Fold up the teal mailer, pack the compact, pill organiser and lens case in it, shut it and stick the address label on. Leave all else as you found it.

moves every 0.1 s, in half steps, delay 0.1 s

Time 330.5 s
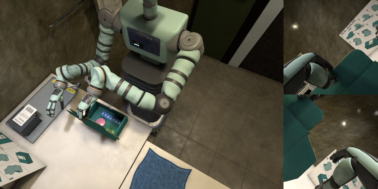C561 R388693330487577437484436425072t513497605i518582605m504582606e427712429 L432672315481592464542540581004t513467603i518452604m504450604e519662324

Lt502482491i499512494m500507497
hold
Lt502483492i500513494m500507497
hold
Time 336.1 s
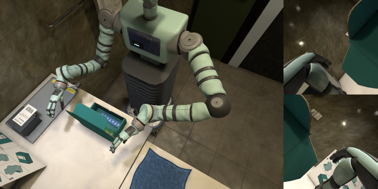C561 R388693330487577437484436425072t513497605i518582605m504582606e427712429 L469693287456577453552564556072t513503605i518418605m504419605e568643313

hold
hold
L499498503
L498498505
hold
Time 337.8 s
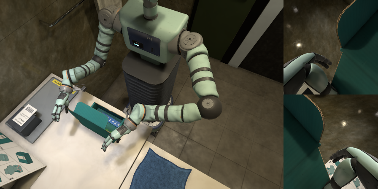C561 R396693325485577437483436425073t507496604i518582605m504582606e424711429 L460693290455577455555564554073t507504604i518418605m504419605e560644312

R537498524t509501501 L502498544t510498501
R535498514t510502501e517508511 L495498538t511498501
R522498507t510502501e507504506 L494498524t509498501
Lt507498501
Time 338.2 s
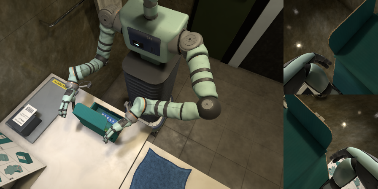C561 R403693330486577437483436425073t512496604i518582605m504582606e427714434 L460693298454577455554564554073t513504604i518418605m504419605e560646313

L499500503
hold
Lt502498500
Rt502502501
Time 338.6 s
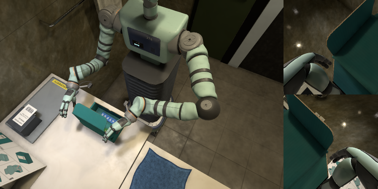C561 R403693329486577437483436425072t516497604i518582605m504582606e427714434 L460693298455577455554564554072t516503605i518418605m504419605e560647313

R503498501t501502501 Lt501499500
R511496502498496494500 L495496510504506505500t500500501
R522494500498492488500t500502500 L487494518508510510500
R527494498495488481500 L484494521512512515500t499500500
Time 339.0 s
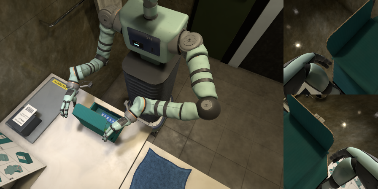C561 R405693329490577436483436425072t515497605i518582605m504582606e427714434 L459693299451577458555564554072t515503605i518418605m504419605e560647313

R528494496493486477500 L481494522517514517500e498504501
R527496492494488479500t501500500 L477496519516512515500
R524498491494490485500t501503500i500498500m500498500 L479498517509510514500t502497500i500503500m500502500
R521504505489492493500m500500499 L495504521499506513500t502497501
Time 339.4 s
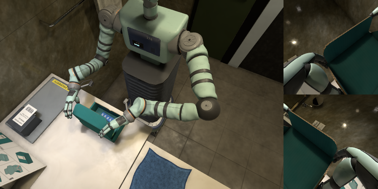C561 R412693328507574433480436426071t512498605i518582605m504582606e426714434 L454693304440574471552564556073t511504604i518418605m504419605e560648313

R517510523481498501500t501509501i500495501m500497500 L512510525489502515500t502490501i500506501m500504500
R516512530479500506500t502517501i500490501m500494500 L518512530485500516500t502483501i500510501m500506500
R516514530477500507500t502516500i500490500 L520514529483500517500t502480500i500513501m500507500
R512516525477500507500t502517499i500489500m500494500 L516516524482500515500e509544512
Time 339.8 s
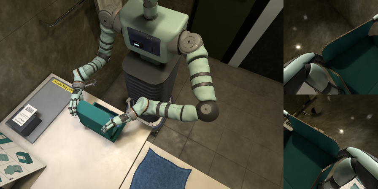C561 R415695332508565424483426435056t511507605i518575606m504577605e429716442 L456695309431565467546574549057t511494605i518424606m504424605e563657314

R508516521477500507500 L513518518482500515500t502487498i499511499m500506500e504540511
R507516519478500504500t502510498i500491499m500492499 L513518517483500517500t502492498i499510499m500507500e505542513
R507518519481498505500t502506499i500492499 L513518518485500516500t502495499m500507500
R510518522491492504500t502501499i500497499m500496499 L514520520492506507500t502500500i500503500m500502500
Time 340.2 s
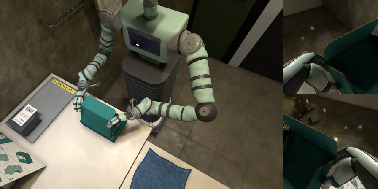C561 R417698336506551414486416448037t511518604i518566605m504570605e429717453 L459698313424551460537585539037t511483604i517434605m504432605e565666317

R514522525503486501500t502493500i500504500m500502500 L516522524500514496500t502507500i500496500m500497500
R516520524507484502500t502487501i500508500m500505501 L514522525503516492500t502512500i501492500m500494500
R516520524511484500500t502492501i500503500m500500501 L514522525503514492500t502506500i501498500m500500501
R512518519515490501500t502493500i500503500m500501500 L512520521506510487500t502506500i500498500m500499500
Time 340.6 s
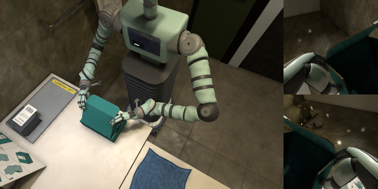C561 R420703342513553416493416446046t511511604i518570605m504571605e418711462 L462703318422553467542584535047t511489604i518429605m504430605e568667318

R508514516520496503500t503495500 L508514516507504480500t503504501e497476493
R508512516523500504500m500501500 L508514514509500477500e492474490
R506514517523502504500t502500500 L509514514509500479500t502498500m500501500
R505512513522500502500t501509500i500494500m500498500 L509512514511500479500t501489499i500506500m500503500
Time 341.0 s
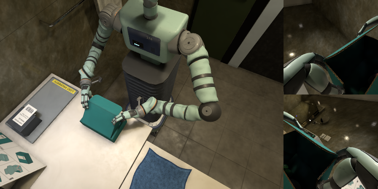C561 R421708345514566426496426433053t512506604i518572605m504571605e418710464 L464708322429565473554575538053t512494605i517427605m504430605e568663316

R505510509523500500500t501517499i500489500m500495500 L506510511512500481500t501482498i500511499m500506499
R505510509523500498500t502522497i500486499m500493499e512508487 L504512509512500481500t501479497i500514499m500507499
R505510509521500499500t501514498i499490499m500496499e507506489 L505510509513500482500t501488498i500509499m500504499
R502504506513500499500i499493499m500495500 L504504505508500488500t502495500i500507500m500504500
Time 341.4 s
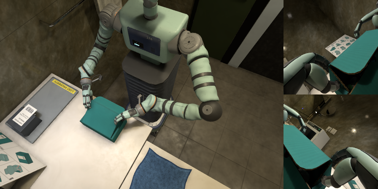C561 R423711348515577438496438422030t512522603i518563605m504565605e421712463 L465711324440577479565562544030t512477603i518435605m504435604e567659315

Rt501500501i500497500 L501500504t501501501i500503500
R503498501i500497500 Lt501504501i500502500m500502501
R503498501m500498500 Li500501500
Rt501500500m500498500 Lt502501500i500502500m500502500
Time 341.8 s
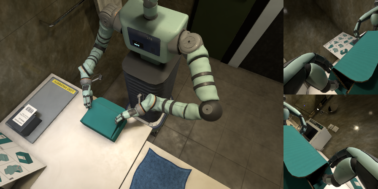C561 R423712348515579441496441419026t512523604i518560605m504562605e421712462 L466712324443580481567559546029t511478604i518437605m504438605e566657315

R499494503t501499500 L504492500
R481478505507494502500t501495501i500503501m500503501 L522464491t502504501i500498500m500498500
R464464505512488504500t501486501i500511501m500511501 L540434483t501512501i500491500m500491500e548438501
R460468500517482506500t500481500i500515500m500515500 L540424487499496498500t500517500i500487500m500487500e542430503
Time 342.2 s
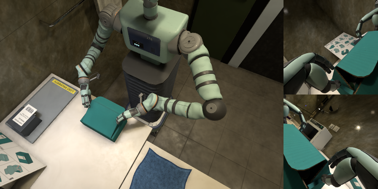C561 R420709349516582444499444417030t512520604i518562606m504562605e417711462 L469707323443580481567558546032t513481604i518437605m504437605e569654315

R462478491523476509500i500513500m500513500 L525430497502492495500t500504500i500500501m500499500e522442502
R464484484525474510500t500491500i500507500 L495444510505484492500t500504500i500499500m500498500e478460493
R468486478523474510500t500498500i500501500m500501500 L469458520508476486500t500506500i500495500m500494500
R479494461519474510500t500495500i500503499m500504499 L459466526508474482500t500513500i500487499m500487500
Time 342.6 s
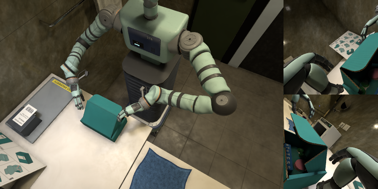C561 R411705347518591462518459410061t512503604i518577606m504576606e398696455 L472693323449583479565554554048t513491604i518430606m504430605e573641314

R489502444515472511500m500503500 L458468531507472480500t500512500i500489500m500489500
R495504436514470514500 L459468533507472480500e390484499
R499504434515470516500i500501500 L457472533507474480500e391476505
R500506434513470517500 L453486539509474479500e384482516
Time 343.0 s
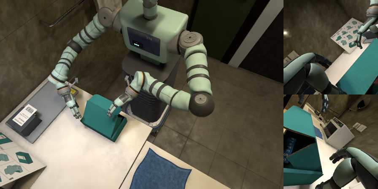C561 R408707334516596478541473413067t512499604i518579605m504579605e391686437 L462687329466591475559541570074t513504605i518418605m504418605e551638312

R500506432512470515500 L448502548512476481500e382490528
R502506433512470515500 L441512554512478481500
R506510438512470515500 L445516553512478481500
R530524454515470511500 L468510534508486488500
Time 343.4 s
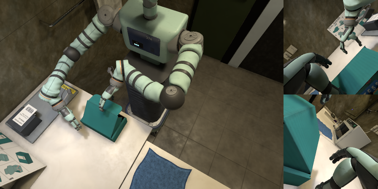C561 R408709319509599490563487424068t512499604i518579605m504579606e395678414 L450689339485597479550526583074t513505604i518418606m504418605e525635318

R553536471515470507500
R569544480517470504500
R572544486517472504500
R545528494510482503500
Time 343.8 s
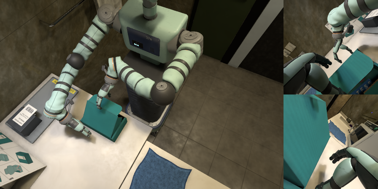C561 R419718313506600505580498440068t512499604i518579605m504579606e406673396 L447690342489598481547522585074t513505604i518418606m504418605e517634322

L501498504
hold
R500496504
hold
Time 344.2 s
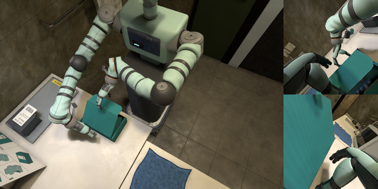C561 R422721313505600508583500444068t512499604i518579605m504579606e411672391 L447690342489598481547522585074t513505604i518418606m504418605e517634322

hold
L506496498
R501494504 L506496498
hold
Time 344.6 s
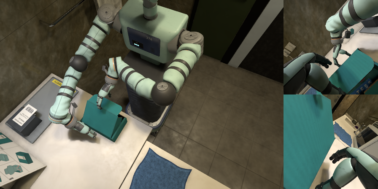C561 R422721312505600508583500444068t512499604i518579605m504579606e411672391 L448690342489598481547522585074t513505604i518418606m504418605e517634322

hold
hold
R508498510 L501516504503500497500
R513500517499498503500 L501536504505500496500
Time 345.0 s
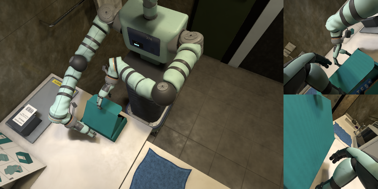C561 R422721313505600508583500444068t512499604i518579605m504579606e411673392 L448690342489598481547522585074t513505604i518418606m504418605e518634322

L500542504505500496500
R502496506 L500538504505498496500
L497524499500498500500
L497508493495500504500
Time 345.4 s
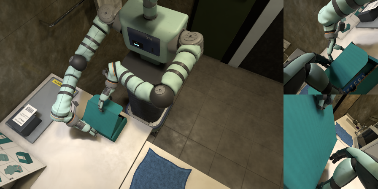C561 R423721315504600507583501445068t512499604i518579605m504579606e409675394 L447699342492598484547517586075t513505604i518417605m504417605e517640322

L500506494488502507500
L501512497481500512500
L500516500479500512500t500499500
L499518498479500512500
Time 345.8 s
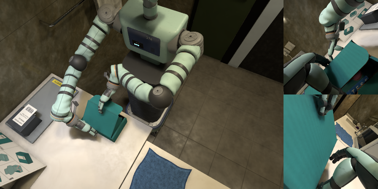C561 R424721315504600507583501445068t512499604i518579605m504579606e409675394 L447702341486596474546530584075t513505604i518417605m504417605e515643323

L497520493481500512500
L496520491484500508500t500498500e498538505
R503498501 L495520487489500506500e507546502
L492520486e515544499
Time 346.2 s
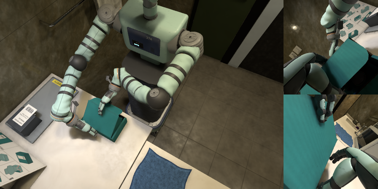C561 R424721315504600507583501445068t512499604i518579605m504579606e409675394 L445706339479590461544544579076t513505604i518417605m504417605e514649325

L491518482502500499500t500498501e516532498
L490518480507500495500e511514496
L490514480514500492500t501497501i499502500
L494510483520500490500m500502501
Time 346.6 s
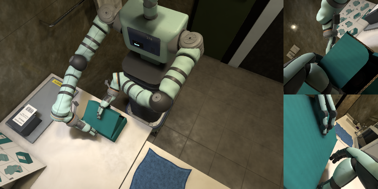C561 R424721315504600507583501445068t512499604i518579605m504579606e409675394 L443711334481591464544541580078t512506604i518416605m504416605e516656324

L496506491521500488500t501495501
L498504494521500488500i500504501
L501504497522500490500i500506501m500505501
L502506499520500490500t500494501m500506501
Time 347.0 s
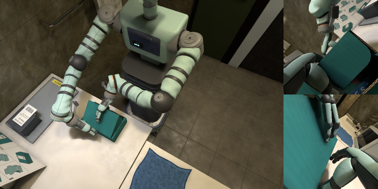C561 R424721315504600507583501445068t512499604i518579605m504579606e409675394 L442712333488597477547526585080t513506604i517414604m503413605e517654323

L501508497518500491500i501507501m500507501
L500508500518500491500t499494501i501506501m500506500
L506508511517500489500i501505501
L510510522514500492500m500505501
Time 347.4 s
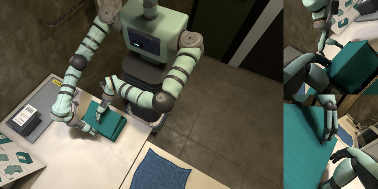C561 R424721315504600507583501445068t512499604i518579605m504579606e409675394 L442713333494599489548513587076t513505604i518418605m503416605e519653322

L507508519t499494501i500505502m500508501
L504502511505500496500
Lt500494501i500506502m500511501
L505502507504500499500m500511501
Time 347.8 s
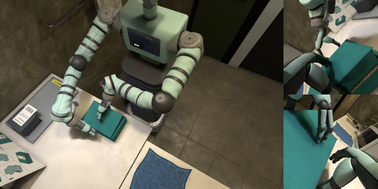C561 R424721315504600507583501445068t512499604i518579605m504579606e409675394 L443713335497600492548508587076t512503605i518416605m503414605e518653322

Li500507501m501512501
Lt500496501
Lm501512501
L503504507505500496500t501503500i500500501m501505502
L504510511511498494500t501505499i500497500m500504502e498498501
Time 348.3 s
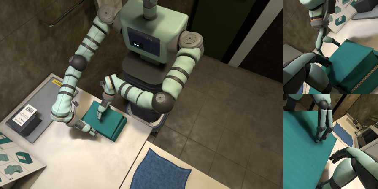C561 R424721315504600507583501445068t512499604i518579605m504579606e409675394 L443713336496600493548508587074t512503605i518418605m503415605e518653322

L504512511512498493500t501506498i501496499m501503501
L503512507512500493500t500505499i501496499m501503501
R500472500 L501512504i500495498
R496430495502500499500 L501508504506500498500m501503501
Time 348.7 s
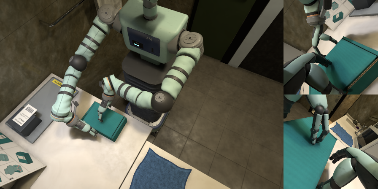C561 R424721315504600507583501445068t512499604i518579605m504579606e409675394 L444716337501600499548501588081t513509604i518416606m503413606e518653322

R491414499499502498500 L503508503t500501500m501502501
R486424508496508495500 Lm501502501
R475446520493516494500t500506500i500494500m500495500 L504490500504502499500m500501501
R466470534491524493500t500512500i500488500m500489500 L509460496504506499500
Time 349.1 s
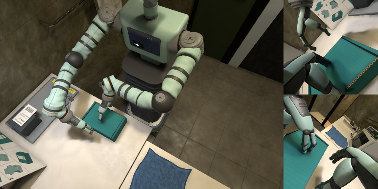C561 R422706315505600506582499442068t512499604i518579605m504579606e405669395 L444716337501600500548500588081t513511603i518414605m504413606e518653323

R464484546488528490500t500512500i500488500m500488500 L513446489502514499500t500495501i500504500m500505499
R465488550486530490500t500512500i500488500m500488500 L515462484500526500500t500489501i500509500m500509499
R467488549486530490500t500511500i500488500m500488500 L517478478499532503500t500488501i500508500m500509499
R466488547488530490500t500510500i500495500m500494500 L521486475499532503500t500487500i500505498m500511499
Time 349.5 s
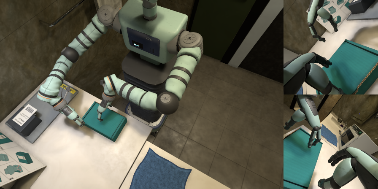C561 R414701323512599495568488427043t512511604i518566605m504567606e394675411 L446708334501600501557499582074t513506604i518420607m504418606e524648319

R464490546488530490500t500505500i500495500m500494500 L519488476499534503500t500488500i500507499m500512500
R464492546486530490500t500503500i500497500 L517488477499534503500t500488500i500510500m500512500
R465490548486530490500i500498500m500498500 L517488477499534503500t500488500i500512500m500511500
R465490548488530490500t501510498i500493499m500496499 L519486476499534503500t500496500i500510500m500505500
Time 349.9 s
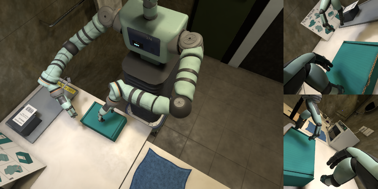C561 R406699333516597481548475416026t512520605i518558605m504558606e389681430 L449706329499600500577501564047t513491605i517430606m504432605e536649315

R465490548488532490500t501502499i500498499m500498499e504524571 L519486476499534503500t500497500i500505500m500504500
R464490546486532492500t501510498i500493499m500496499 L519488476501532502500t500497500i500503500
R461492545486530492500t500497501i500503501m500501500 L519488476499532503500t500498500i500503500
R454496543485528493500i500503501 L517488477499534503500t500489498i500508498m500504499
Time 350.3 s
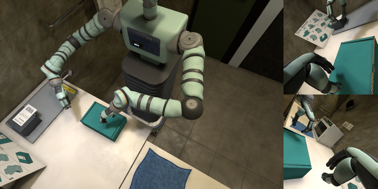C561 R397697343517593467524464410016t513525603i518553604m504555605e389685447 L453704324497600500590502543033t513484605i517439606m504439605e546647313

R446502538483528496500 L517488477499534503500t500498500i500501500m500501500
R436506533482528498500 L518486474499534503500t500501500i500497500m500499500
R428508531480530499500 L518486474499534503500e523482500
R426512530480530499500e533534526 L517488477499534503500
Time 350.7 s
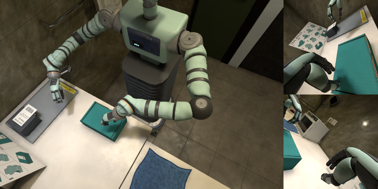C561 R384697351511587452502452413021t513523604i518556605m504556605e393689460 L456701318495600500598505518026t513480604i517442605m504441605e553645312

R423514529481528501500e534536517 L514490482499526503500
R423514527479528501500
R423512527479530501500 L504496499500504500500
R423514527481530501500
